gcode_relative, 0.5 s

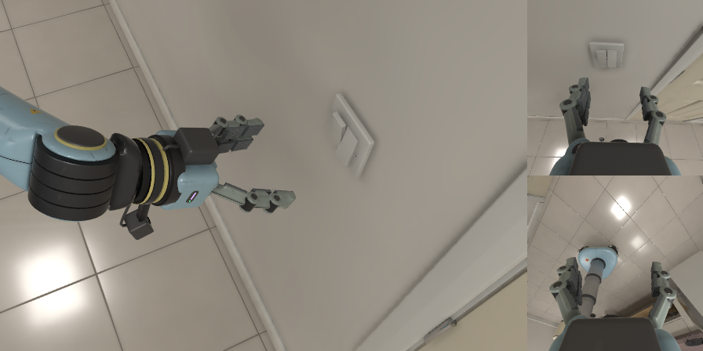R 515 -241 1100, 0 0 -100, 0 -100 0, 104. L 484 592 1190, 61 61 -50, 71 -71 0, 79. Camera 553 272 1715, -11 50 -86, 94 33 7

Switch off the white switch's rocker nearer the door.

T1 G91 G1 X0.2 Y0.2 Z0.0
T2 G91 G1 X-3.3 Y-3.6 Z2.9 A0.0 B0.0 C0.0 S104.0
